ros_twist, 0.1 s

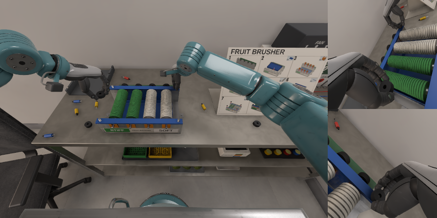R 599 -60 964, 0 0 -100, 100 7 0, 20, tips 14 29 124, 25 63 126, 6 63 125. L 475 234 1031, 0 0 -100, -83 56 0, 21, tips 15 -28 124, 24 -65 125, 6 -63 125. Base. Head 0 52. Camera 143 0 1359, 62 0 -78, 0 -100 0

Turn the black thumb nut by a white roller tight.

right_twist: {linear: {x: 0.001, y: -0.004, z: -0.005}, angular: {x: 0.00, y: -0.01, z: -0.53}}
right_gripper: {position: 0.005}
right_thumb: {thumb_x: 0.000, thumb_y: 0.000, thumb_z: 0.000}
right_index: {index_x: 0.000, index_y: 0.000, index_z: 0.000}
right_middle: {middle_x: 0.000, middle_y: 0.000, middle_z: 0.000}
left_twist: {linear: {x: 0.000, y: 0.000, z: 0.000}, angular: {x: 0.00, y: 0.00, z: 0.00}}
left_gripper: {position: 0.006}
left_thumb: {thumb_x: 0.000, thumb_y: 0.000, thumb_z: 0.000}
left_index: {index_x: 0.000, index_y: 0.000, index_z: 0.000}
left_middle: {middle_x: 0.000, middle_y: 0.000, middle_z: 0.000}
cmd_vel: {linear: {x: 0.000, y: 0.000}, angular: {z: 0.00}}
head: {pan: 0.00, tilt: 0.00}
